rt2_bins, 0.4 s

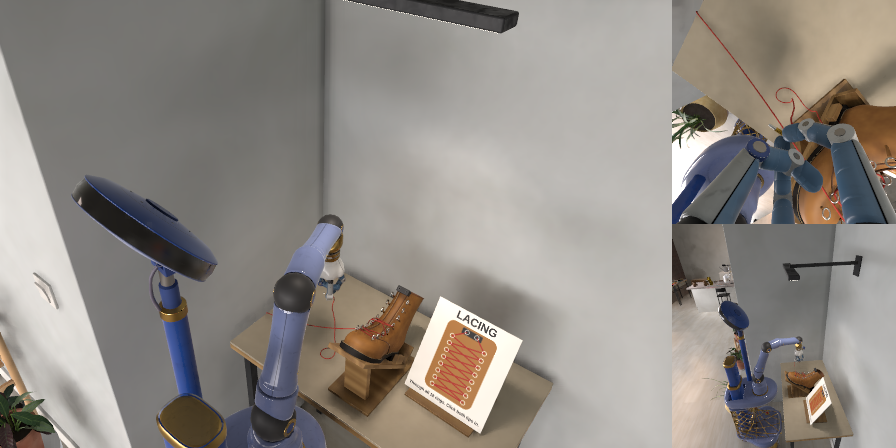R 464 152 1034, -1 0 -100, 23 -97 0, 12, tips 0 27 97, 8 2 135, -7 2 135. Base. Camera -517 -618 2174, 65 50 -57, 62 -79 2

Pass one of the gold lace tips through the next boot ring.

0 125 107 130 128 128 110 255 128 128 128 128 128 128 128 128 128 128 128 128
